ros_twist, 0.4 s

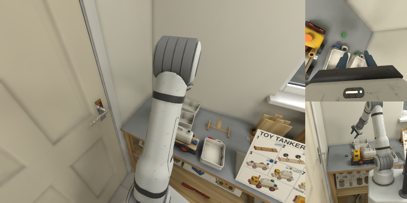R 322 -529 1012, 49 -33 -81, 58 -56 58, 50. Base. Head -51 39. Camera -22 84 1533, 49 -60 -63, -78 -63 0

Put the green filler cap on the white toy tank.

twist: {linear: {x: 0.118, y: -0.070, z: 0.054}, angular: {x: -0.73, y: 0.68, z: 1.14}}
gripper: {position: 0.053}
cmd_vel: {linear: {x: 0.000, y: 0.000}, angular: {z: 0.000}}
head: {pan: 0.00, tilt: 0.00}
